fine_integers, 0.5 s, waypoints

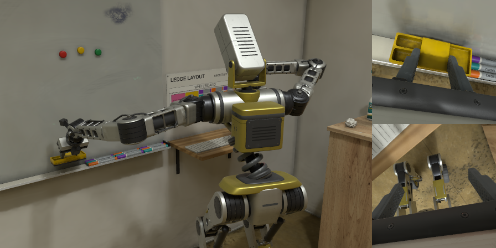R 280 -140 184, 0 0 -100, 0 -100 0, 110. L 238 704 74, 65 27 -71, 37 -93 0, 47. Base. Camera -1252 564 608, 93 -23 -28, -24 -97 -1
27974,-14011,18378,-31408,4,-5,11000,23807,70415,7364,-27238,-5251,-11250,4698,0,0,0

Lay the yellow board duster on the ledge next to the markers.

27954,-14004,18392,-31409,3,0,11000,24474,70614,5320,-27229,-5265,-11299,3781,4,1,-3
